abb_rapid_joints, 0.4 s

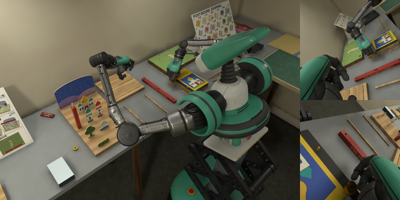R joints 107 46 -91 99 122 -70 -62, 490 -76 32, 0 -1 -100, -32 95 0, 19, tips 16 23 106, 17 71 108, 6 43 74, -10 41 65, -22 39 60. L joints 80 64 -20 94 121 -99 -37, 481 287 262, 6 -26 -96, -23 94 -26, 17, tips 17 -24 106, 17 -69 108, 7 -43 74, -10 -40 66, -21 -39 59. Torso joints 126. Base. Camera -327 832 992, 56 -47 -68, -65 -76 0
T_ROB_R: MoveAbsJ [107.2,46.2,-90.5,98.9,122.1,-70.3,-61.6], vmax, fine, tool0;
T_ROB_R: g_MoveTo 19.3;
T_ROB_R: Set_thumb [16.4,23.0,106.2];
T_ROB_R: Set_index [16.9,71.2,107.8];
T_ROB_R: Set_middle [6.4,43.4,73.9];
T_ROB_R: Set_ring [-9.8,40.7,65.2];
T_ROB_R: Set_little [-21.7,39.2,59.6];
T_ROB_L: MoveAbsJ [80.4,63.8,-19.8,93.5,120.7,-99.1,-37.1], vmax, fine, tool0;
T_ROB_L: g_MoveTo 16.9;
T_ROB_L: Set_thumb [16.6,-24.3,106.5];
T_ROB_L: Set_index [17.2,-69.4,107.8];
T_ROB_L: Set_middle [6.5,-43.1,74.2];
T_ROB_L: Set_ring [-9.9,-40.4,66.1];
T_ROB_L: Set_little [-21.1,-39.5,59.2];
Set_torso [126.1];
Set_base [0.0,0.0,0.0];

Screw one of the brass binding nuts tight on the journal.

T_ROB_R: MoveAbsJ [105.9,30.4,-89.5,80.9,126.0,-97.4,-99.2], vmax, fine, tool0;
T_ROB_R: Set_thumb [16.3,23.1,106.1];
T_ROB_R: Set_index [17.0,71.7,107.7];
T_ROB_R: Set_middle [6.4,43.3,74.0];
T_ROB_R: Set_ring [-9.8,40.8,65.3];
T_ROB_R: Set_little [-21.6,39.3,59.9];
T_ROB_L: MoveAbsJ [79.7,64.0,-19.8,93.7,120.8,-98.8,-37.3], vmax, fine, tool0;
T_ROB_L: Set_thumb [16.6,-24.3,107.0];
T_ROB_L: Set_index [17.5,-69.7,108.1];
T_ROB_L: Set_middle [6.6,-43.4,73.4];
T_ROB_L: Set_ring [-9.9,-40.5,66.3];
T_ROB_L: Set_little [-21.6,-39.5,58.5];
Set_torso [128.1];
